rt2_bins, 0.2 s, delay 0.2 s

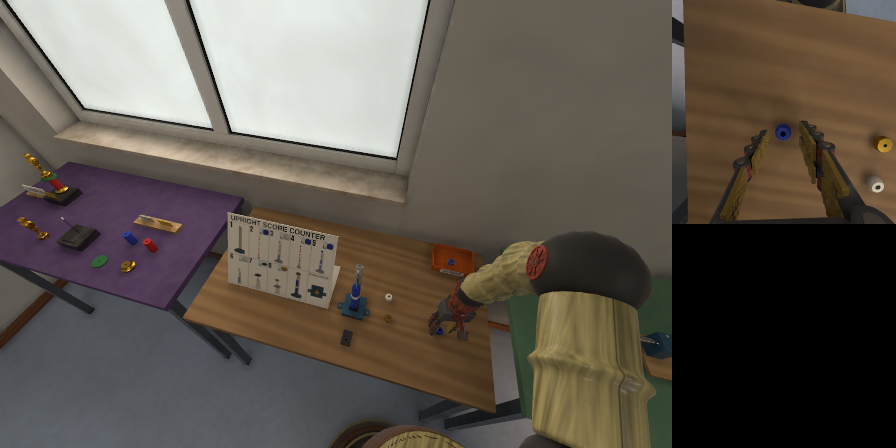R 509 69 43, 0 0 -100, -42 91 0, 49. Camera 45 230 992, 56 31 -76, 48 -88 0

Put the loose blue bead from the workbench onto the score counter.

0 128 128 123 128 128 128 217
